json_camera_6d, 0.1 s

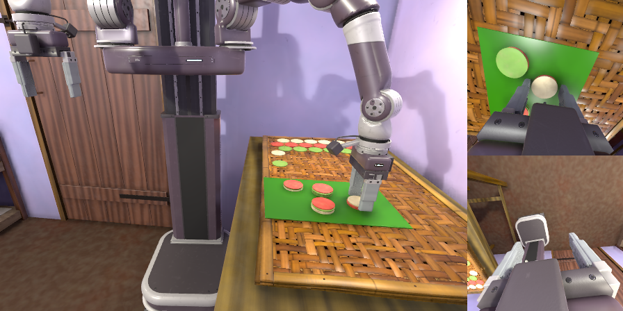R -412 -146 570, -1 93 37, -100 -1 1, 94. L 307 103 608, -1 93 37, -9 37 -93, 59. Base. Camera 377, 1 -93 -37
{"right": {"position": [-0.412, -0.146, 0.570], "rotation": [-0.017, 0.368, -0.930, -1.000, -0.014, 0.012], "gripper": 0.094}, "left": {"position": [0.307, 0.103, 0.608], "rotation": [0.996, 0.042, -0.080, -0.090, 0.365, -0.927], "gripper": 0.059}, "base": [0.000, 0.000, 0.000]}

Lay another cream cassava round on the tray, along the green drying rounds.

{"right": {"position": [-0.412, -0.146, 0.570], "rotation": [-0.017, 0.367, -0.930, -1.000, -0.014, 0.013], "gripper": 0.094}, "left": {"position": [0.307, 0.103, 0.608], "rotation": [0.996, 0.042, -0.080, -0.090, 0.366, -0.926], "gripper": 0.054}, "base": [0.000, 0.000, 0.000]}
